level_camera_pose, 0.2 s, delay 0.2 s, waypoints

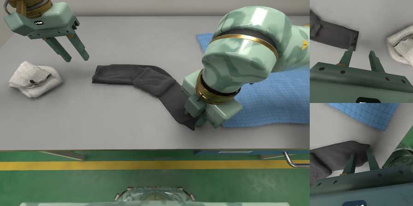R 106 314 138, -1 100 0, 55 0 -83, 32. L -231 252 303, 11 99 0, -99 11 1, 47. Base. Head 0 60. Camera 473, 0 87 50, 100 0 0
R527579284499600500555500417032 L442563326511599500401511501047 B500500500 E500500

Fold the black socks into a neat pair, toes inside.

R526579285499600499555500417022 E500499
